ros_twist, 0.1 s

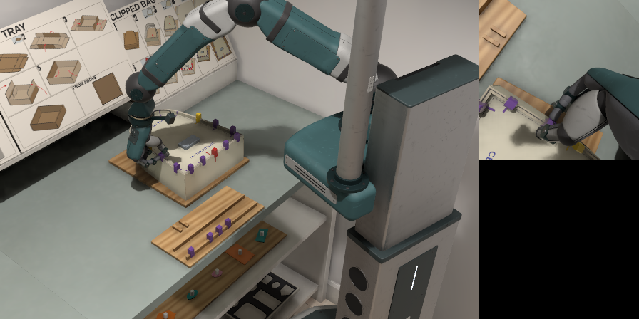R 455 365 902, 8 -56 -82, -3 82 -56, 7, tips 20 17 125, 20 38 112, 5 40 64. Base. Camera -830 993 1979, 65 -46 -60, -57 -82 1

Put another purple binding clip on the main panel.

twist: {linear: {x: 0.000, y: 0.000, z: 0.000}, angular: {x: 0.00, y: 0.00, z: 0.00}}
gripper: {position: 0.004}
thumb: {thumb_x: 0.011, thumb_y: -0.064, thumb_z: 0.001}
index: {index_x: 0.000, index_y: 0.009, index_z: 0.011}
middle: {middle_x: 0.000, middle_y: 0.000, middle_z: 0.000}
cmd_vel: {linear: {x: 0.000, y: 0.000}, angular: {z: 0.00}}
